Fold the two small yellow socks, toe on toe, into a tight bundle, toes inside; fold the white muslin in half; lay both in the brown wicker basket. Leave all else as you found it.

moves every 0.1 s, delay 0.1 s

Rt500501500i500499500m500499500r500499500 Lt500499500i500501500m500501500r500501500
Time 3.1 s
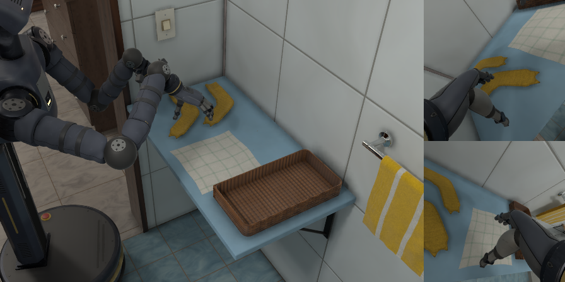C540 R480746579500600500599500516096t515488623i521606624m504606625r487607622l472604602e433720500 L452764625500600500401500484096t515512623i521394624m504394625r487393622l472396602e381776644

R500497494500495501500t500509501i500491501m500491500r500491500l500493504 L496493496504503498500t500491501i500509501m500509500r500509500l500507504e502497509
R500494486500488504500t500511501i500487501m500488500r500488500l500491505 L489483490509508495500t500489501i500513501m500512500r500512500l500509505e507491523
R500490477501481507500t500515501i500486501m500488500r500488500l501491504 L482474484514513491500t500485501i500514501m500512500r500512500l501509504e512484534
R501487472501476508500t500513500i500488500m500488500r500488500l501490504 L477467480517516488500t500487500i500512500m500512500r500512500l501510504e523465553
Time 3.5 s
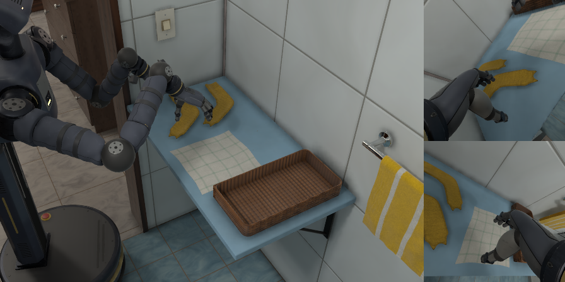C540 R480744575496600500596504528084t515497624i521595625m504597625r488597622l472597606e431719497 L449759623506599509401506492084t515503624i521405625m504403625r487403622l472403606e382775648

R501487472500477507500t500513500i500488500m500488500r500488500l500492503 L477468481516515488500t500487500i500512500m500512500r500512500l501508503e530447562
R503503507500505499500t500513500i500489500m500488500r500488500l500487502 L501503500499500501500t500487500i500511500m500512500r500512500l500513502
Rt500513500i500488500m500488500r500488500l500487501 Lt500487500i500512500m500512500r500512500l500513501
Rt500511500i500488500m500488500r500488500l500490500 Lt500489500i500512500m500512500r500512500
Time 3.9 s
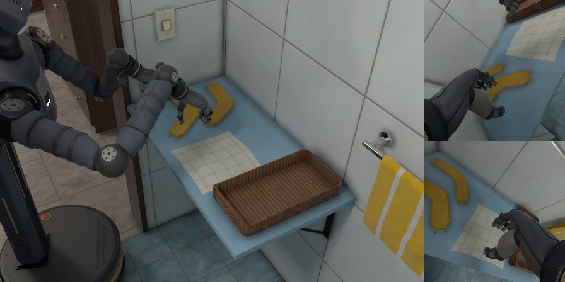C540 R480743572492600500592508538050t515515624i521579626m504581625r488581622l473581610e430718493 L446757619511598515401511499050t515485624i521421626m504419625r488419622l473419610e385771654

Rt500509500i500488500m500488500r500488500l500491499 Lt500491500i500512500m500512500r500512500l500509499
R500501500t500508500i500494500m500493500r500495500l500491499 L501500500t500492500i500506500m500507500r500507500l500509499
Rt500502500i500496500m500495500r500495500l500496500 Lt500498500i500504500m500505500r500505500l500503500
Rt500503500m500496500r500497500l500496500 Lt500497500m500503500r500503500l500504500
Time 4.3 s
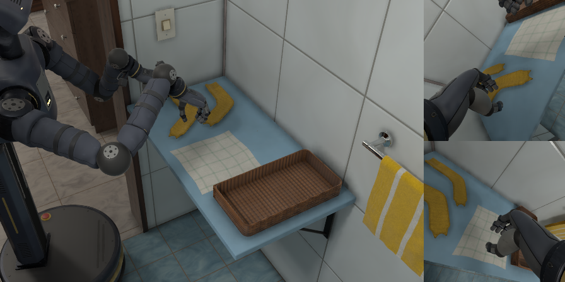C540 R480743572492600500592507538029t515525624i521568626m504570625r488571622l472571609e430718493 L446757619511598515401511499029t515475624i521432626m504430625r488430622l473429609e385771655

Rt500503499i500496499m500498499 Lt500497499i500504499l500502500 B499500500
Rt500502500i500499500m500498500l500498500 Lt500498500i500501500 B490500498
Rt500506499i500497499m500498500 Lt500494499i500503499m500502499 B475500496
Rt500500501i500501500m500500501 Lt500500501i500499500m500501500 B461500493
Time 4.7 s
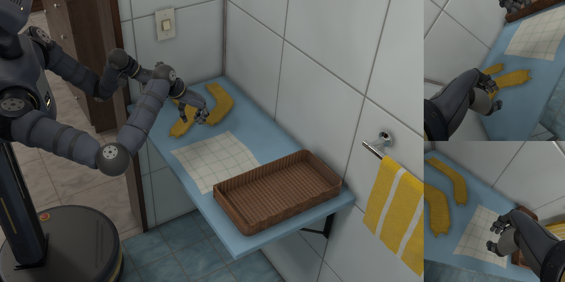C540 R479744571492600500592508537025t515527624i521566625m504567625r488568622l472569609e428718492 L445757619510598515401510499025t515473624i521434625m504433625r488432622l473431609e384771654

Ri500501500 B454500492
Rm500501500 Lt500502500 B456500492
Rt500499500 B467500494
B484500497
